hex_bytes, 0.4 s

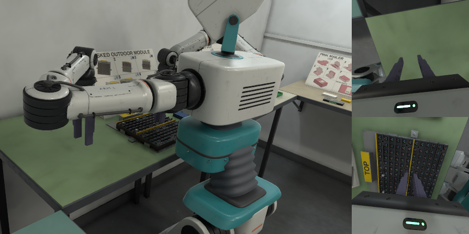R -6 484 1147, -1 100 0, 76 1 -65, 18. L -241 460 860, 0 100 0, -77 0 64, 50. Base. Camera 551, 5 38 92, 99 -13 0

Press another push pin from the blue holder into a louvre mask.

C6291C7FD800800800DC38008008008008008009C2800800800
